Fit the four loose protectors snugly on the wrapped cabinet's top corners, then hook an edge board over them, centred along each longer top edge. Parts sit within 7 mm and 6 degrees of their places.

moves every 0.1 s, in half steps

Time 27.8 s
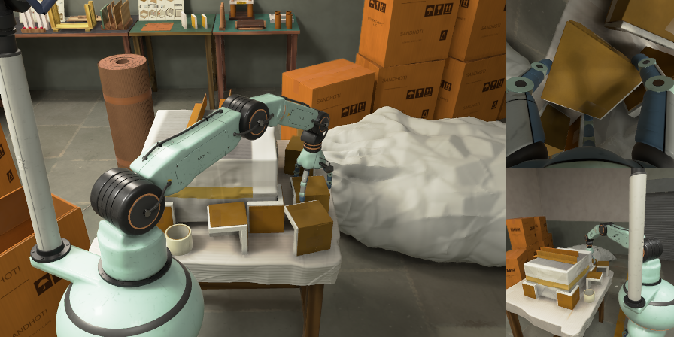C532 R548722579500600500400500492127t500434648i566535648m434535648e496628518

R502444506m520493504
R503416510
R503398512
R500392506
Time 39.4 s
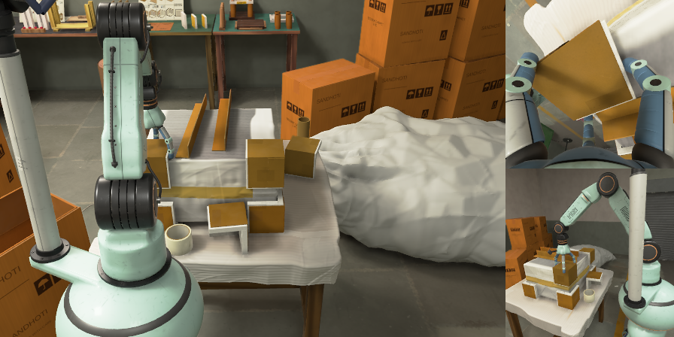C532 R420680569499600500586501551129t500414645i556527649m437532647e432566501

R505512503
Ri495494501m511488502
hold
hold
R505508503t500511504i497497500m506494501
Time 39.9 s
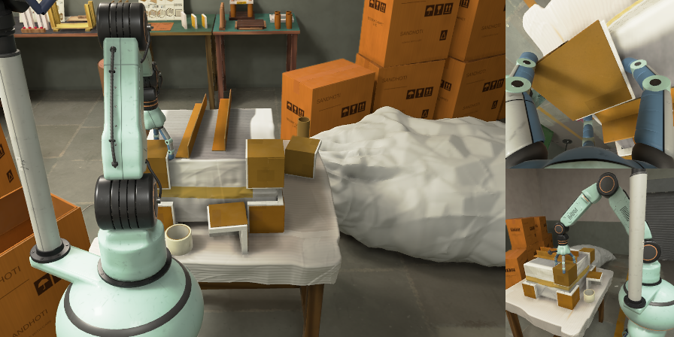C532 R420680569499600500586501551130t500414645i556527649m437532647e432566501

R505506503t500499500i500500499m500499500
Rt500498500i502501500m498501500
R505502503t500497499i504503500m496502500
R502492501t500494497i517512499m489508498
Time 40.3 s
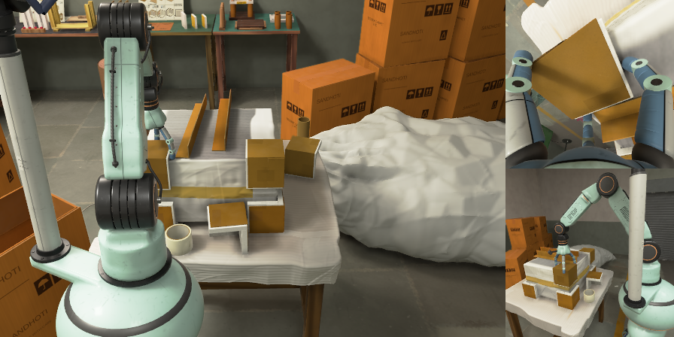C532 R421680569500600500586500551138t500408642i559528649m433533647e432566501

R502478499t500485487i530522487m481514490
R500458500t500487487i523518488m485513490
R503442497t500497496i512511491
R517438477t500506504
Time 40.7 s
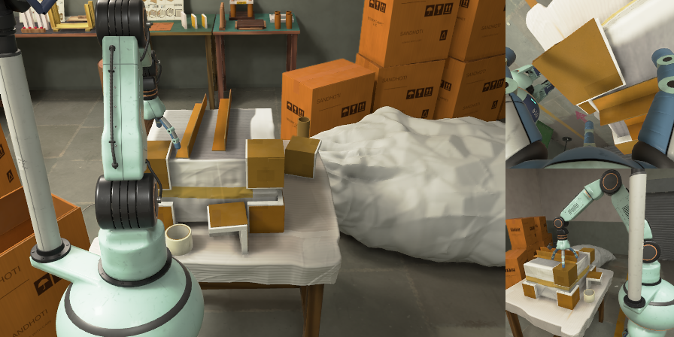C532 R422670568500600500586500551142t500397633i584548638m417547638e433563497

R532446456500498500500m498502499
R549470437500490500500
R561494426500480500500t500502501
R563510421498470501500
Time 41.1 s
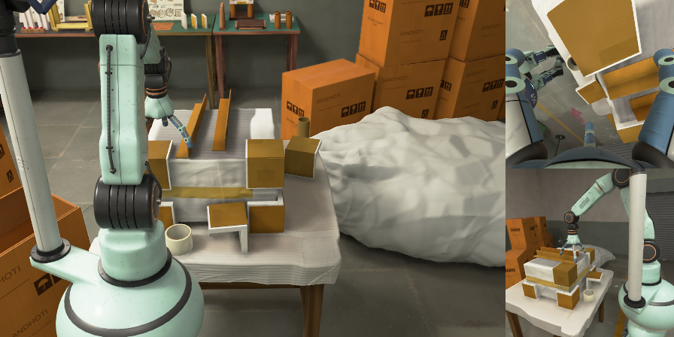C532 R433665554500600501580500560142t500403637i584548638m416548637e437556483

R565520420498464499500
R566528424499462498500
R567534428500460500500
R568540436498460501500
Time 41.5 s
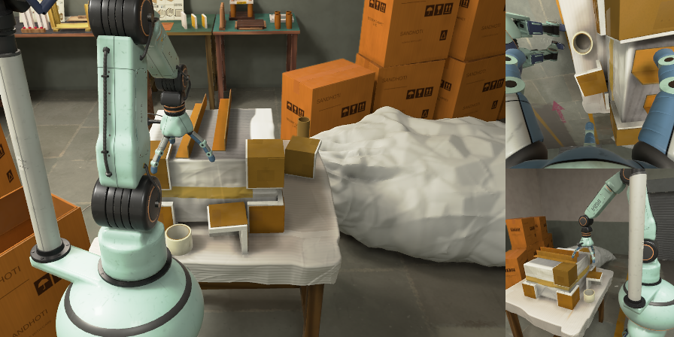C532 R448672538499600501559500581142t500403637i584548638m416548637e440553473

R568548444498462499500
R570556452499462498500
R570564460499460498500
R570572477499460498500
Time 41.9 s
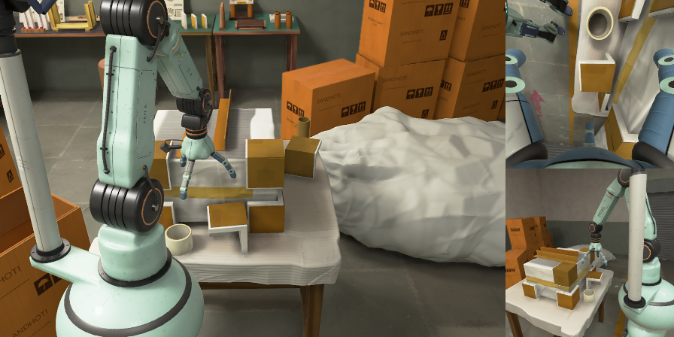C532 R463685528499600500532500595142t500403637i584548638m416548637e445554476

R566576492499462498500
R564582506499460498500
R556584514499460498500
R543586515502462499500
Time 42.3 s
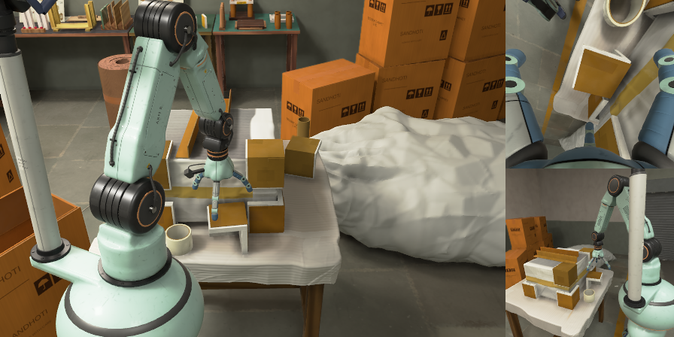C532 R476703530499600500503500600142t500403637i584548638m416548637e457563491

R531582516502466499500
R518566512499476498500
R507546504499484498500
R502522501
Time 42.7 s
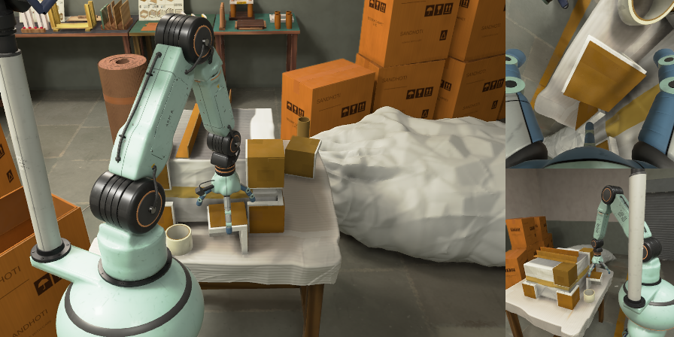C532 R480716532500600500487500599142t500403637i584548638m416548637e464573502

R500506500502498499500
hold
hold
R500518506500498500500t500506504i493496505m506497505
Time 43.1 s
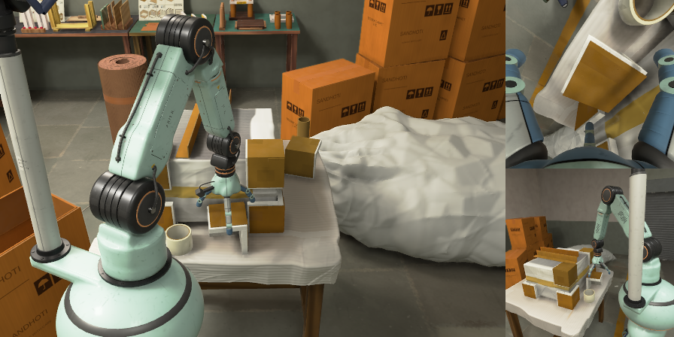C532 R480716532500600500486500599142t500403637i584548638m416548637e464573503

R498534509500496500500t500512508i488493509m512494509
R500536506m512493508
R499528502t500510506i489494505m513493506
R501516502t500508503i488493502m512493502
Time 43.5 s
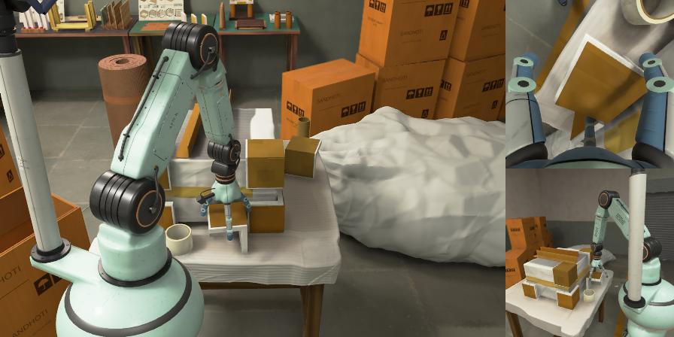C532 R480723533500600500484500599142t500417646i570540646m430541646e467578508

R500506500t500507502i489494501m510494501
Rt500506500i498499500m502499500
Rt500506500i501502501m499502501
Rt500510500
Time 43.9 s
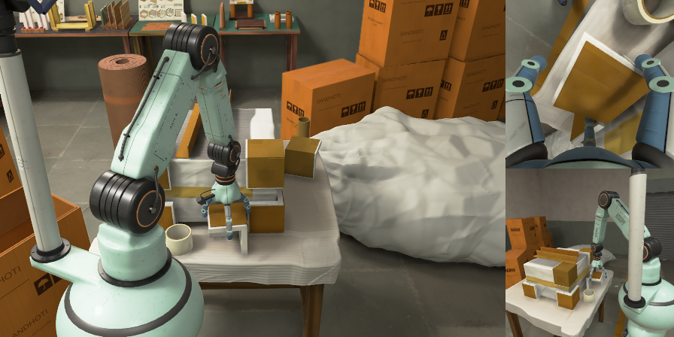C532 R480724533500600500484500599139t500426647i569539646m431539646e467579508

Rt500510500
Rt500508499
Rt500505499
Rt500504500
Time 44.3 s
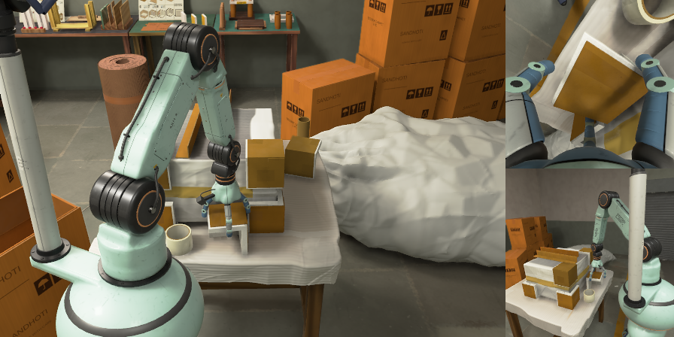C532 R480724533500600500484500599132t500436646i569539647m431540646e467579508

Rt500503500
Rt500503500
hold
Rt500502500
Rt500492501i497499501m503499501
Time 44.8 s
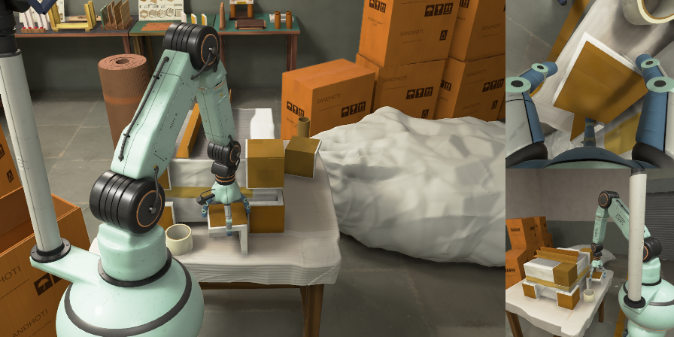C532 R480724533500600500484500599130t500440646i569539647m431540646e467579508

Rt500496501i491495503m509495503
Rt500503501i484491504m517491504
Rt500511501i480489504m521489504
Rm520491504
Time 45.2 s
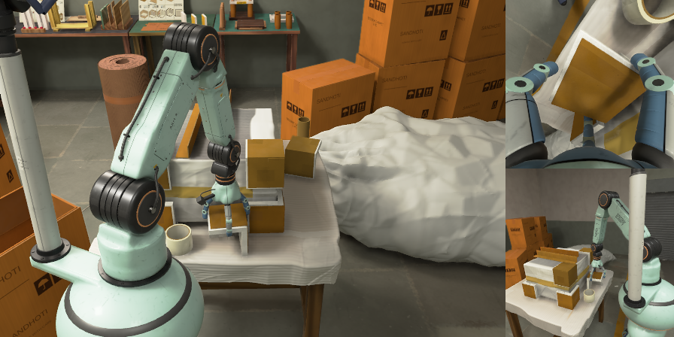C532 R480724533500600500484500599121t500442648i566533648m434533648e467579508

hold
Ri481495504
hold
hold
R500496500
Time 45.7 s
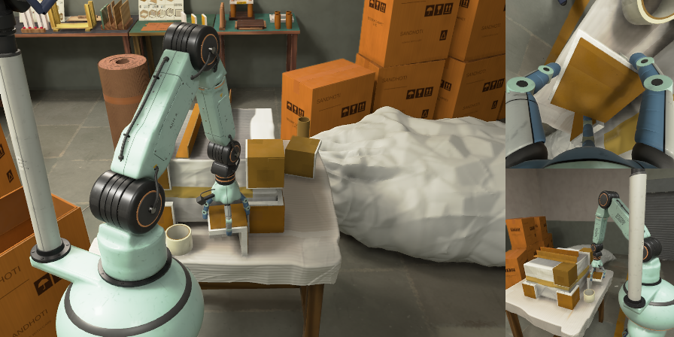C532 R480724533500600500484500599119t500444648i566532648m434532648e467579508

R498474499
R492446494
R484422488
R476408482
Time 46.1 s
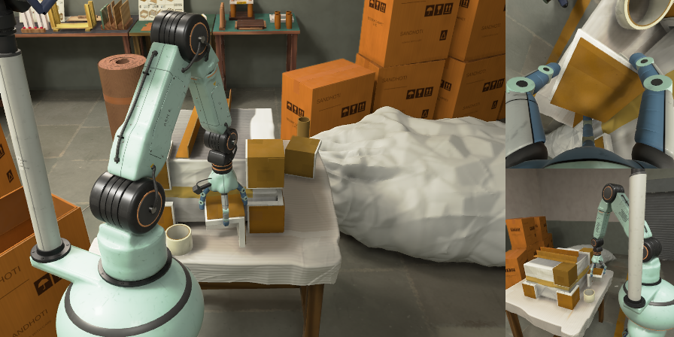C532 R477710531500600501484499599119t500444648i566532648m434532648e462571501

R472400481
R472400481
R470400481
R471398485
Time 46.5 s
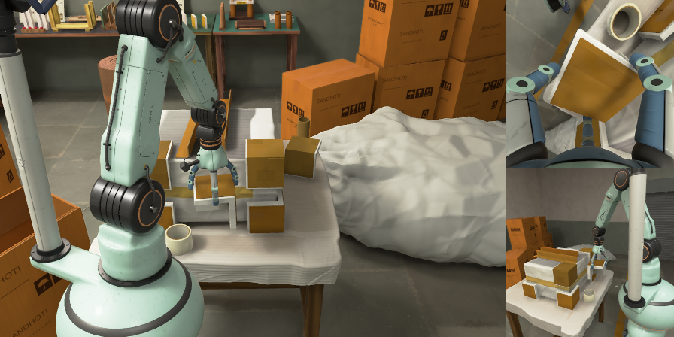C532 R471688527500600501484499599119t500444648i566532648m434532648e451557482

R475398490
R476396496
R481398505498498501500
R487396514498494501500
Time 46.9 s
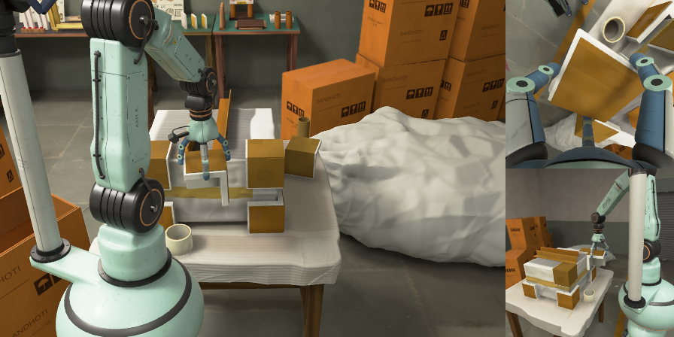C532 R466665526501600500483500599119t500444648i566532648m434532648e441551463

R495400528499478502500m519496503
R501406543501462502500i482496503
R507412558500454500500
R514422569500452500500
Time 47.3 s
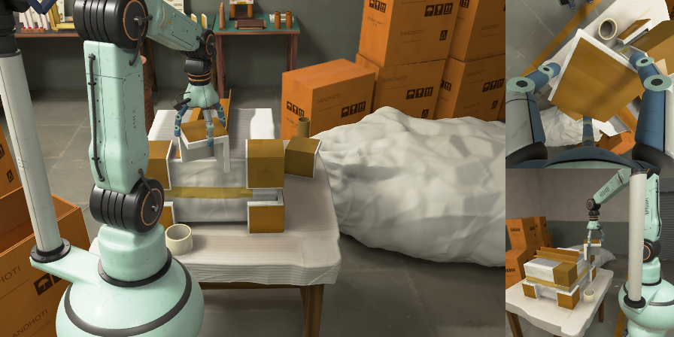C532 R466645535500600500457500590119t500444648i566532648m434532648e439550459

R519436584500452500500
R519450594500452500500
R518470603500452500500
R516486605500454500500
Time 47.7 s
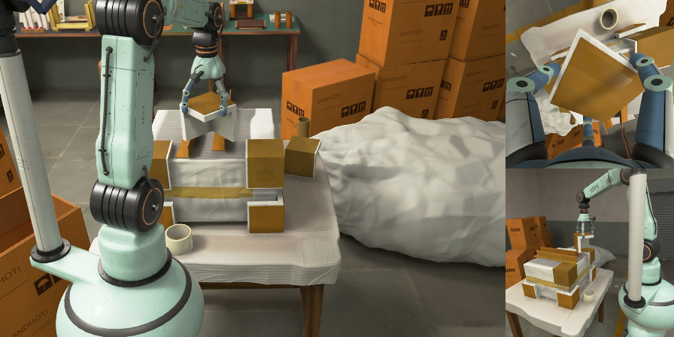C532 R470635556500600500428500569119t500444648i566532648m434532648e444553473

R513496608500454500500
R509500609502456499500
R505498604502470501500m520497503
R506494592502486501500
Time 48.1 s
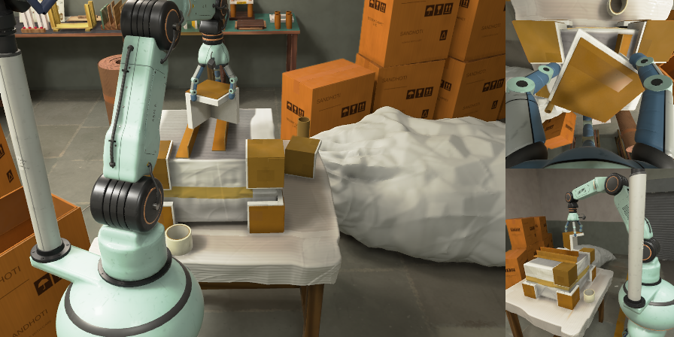C532 R472634579500600499412500547119t500444648i566532648m434532648e449562494

R504494569502496499500
R502494547
R500496523
R500498506
